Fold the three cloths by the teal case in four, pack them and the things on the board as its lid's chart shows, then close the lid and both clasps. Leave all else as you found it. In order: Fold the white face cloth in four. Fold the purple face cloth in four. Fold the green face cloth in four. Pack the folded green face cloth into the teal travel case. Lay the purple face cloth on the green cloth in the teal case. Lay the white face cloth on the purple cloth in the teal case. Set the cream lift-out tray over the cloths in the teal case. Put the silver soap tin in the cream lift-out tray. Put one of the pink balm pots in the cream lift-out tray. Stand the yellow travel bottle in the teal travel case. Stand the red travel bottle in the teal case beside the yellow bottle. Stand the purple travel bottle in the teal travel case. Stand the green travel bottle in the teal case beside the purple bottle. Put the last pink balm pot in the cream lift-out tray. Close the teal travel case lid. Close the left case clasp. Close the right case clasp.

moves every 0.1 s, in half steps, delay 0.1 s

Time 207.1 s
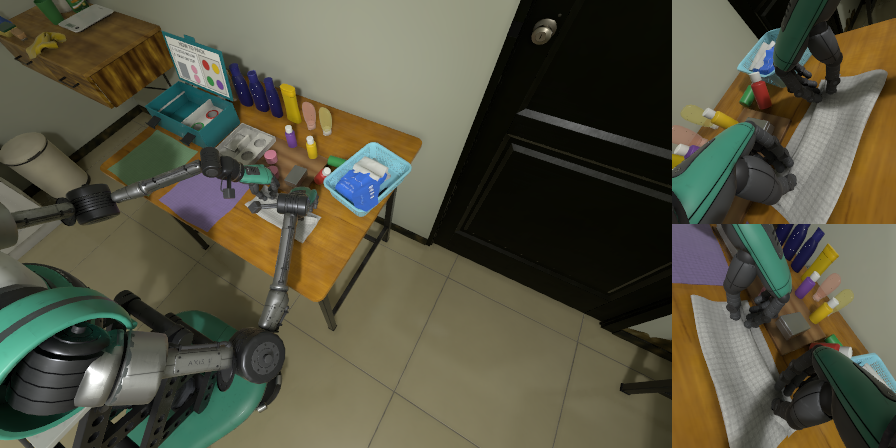C560 R459699374500600498497502600017t515531624i521563626m504563625r488563622l472565609e448665270 L433698392500600500407500463015t515468624i521438626m504438625r487437622l472436609e328659363

R509472495500514500500m500504500 L492474503501488498500l500494500
R509478493500516500500 L491480505501484498500
R511482494500518500500 L488486508500480500500
R512484492500520500500 L485486509499480502500
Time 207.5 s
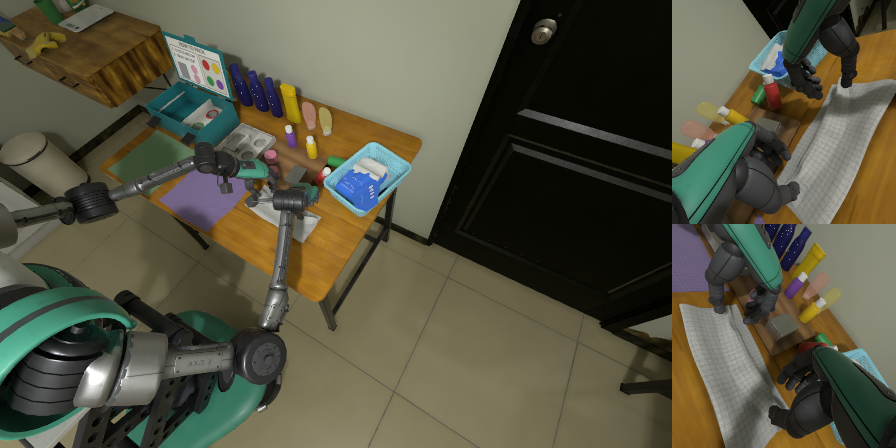C560 R461694373500600498505502600029t515525624i521569626m504569625r488570622l472572609e449664269 L431693393501600500410501456030t515475624i521431626m504431626r487430622l472428609e327660364

R515486491500520500500 L485488511500480500500
R515490489500520500500 L482490512500480500500
R517492490500520500500 L479492513500480500500
R520494489500518500500 L481494514502482501500
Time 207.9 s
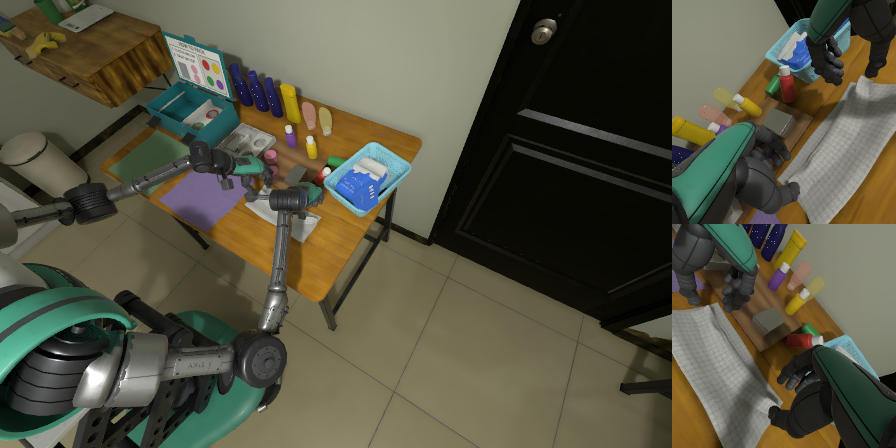C560 R464692372500600499519501598030t515524624i521569626m504569625r488570622l472572609e449664268 L428691395501600500418500443030t515476624i521431626m504430626r487430622l472428609e326660364

R517496490500514500500 L482496512502486501500
R512498492500512500500 L487498510500490500500
R506498496 L491500507
L497500503
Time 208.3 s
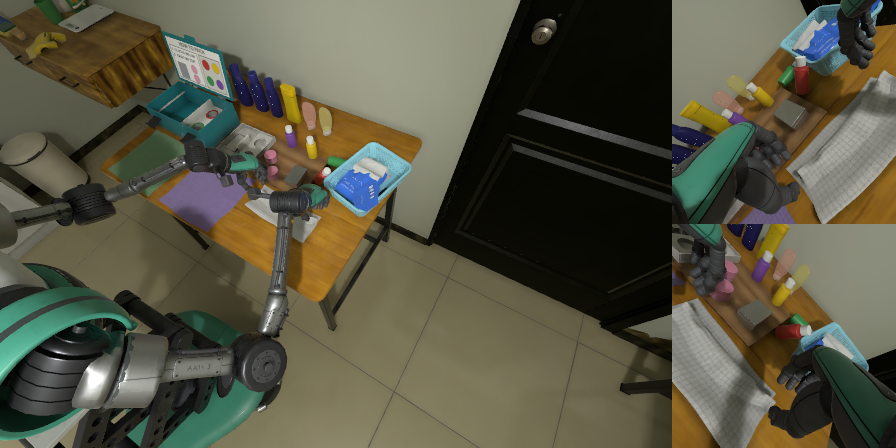C560 R467691370500600499530501595030t515524624i521569626m504569625r488570622l472572609e449664266 L424690398501600500424501435030t515476624i521431626m504430626r487430622l472428609e324661364

L500498500500498500500
hold
hold
R496504500499504502500 L503506497499500502500
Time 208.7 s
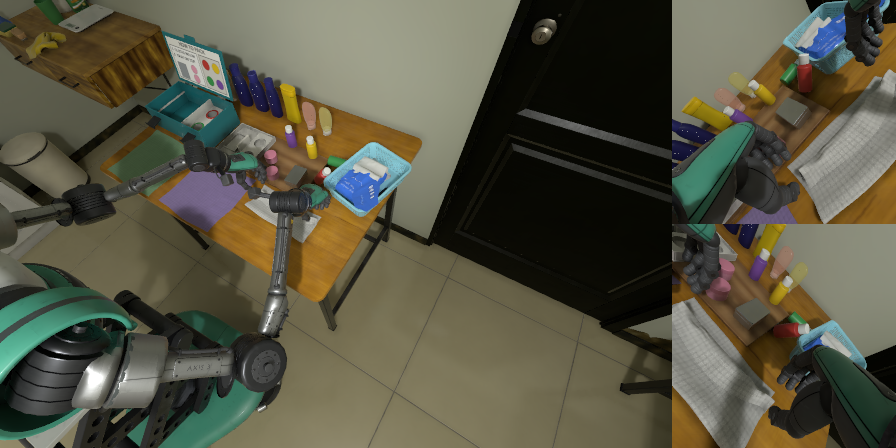C560 R467691369500600499531501595030t515524624i521569626m504569625r488570622l472572609e449664266 L424690398501600500425501433030t515476624i521431626m504430626r487430622l472428609e324661364

R492512503497508503500 L509514495498498506500
R490522504495512502500 L511524494495494507500
R490528504495514502500 L514530493493494506500
R492536503495512502500 L509534495495494507500
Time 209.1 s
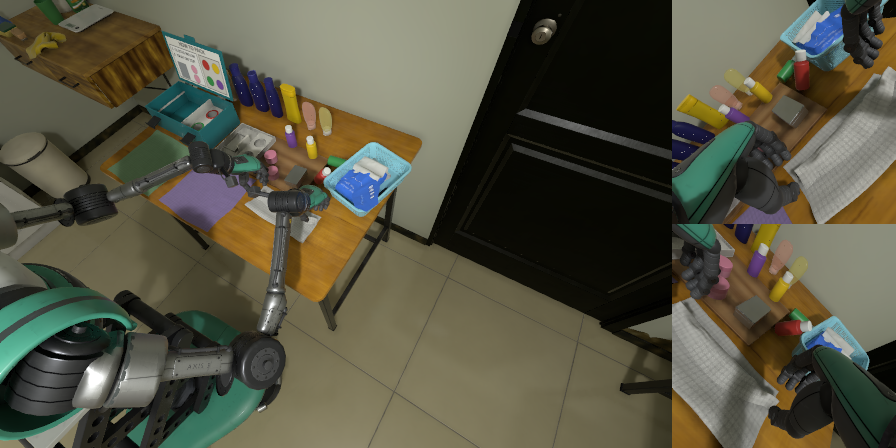C560 R466693370499600497536504593030t515524624i521569626m504569625r488570622l472572609e448665268 L425693397498600498427497432030t515476624i521431626m504430626r487430622l472428609e327661363

R495536502497510503500 L503534497
R497532501497506501500 L500528500499498502500
R500526500 L500522500
R500514500
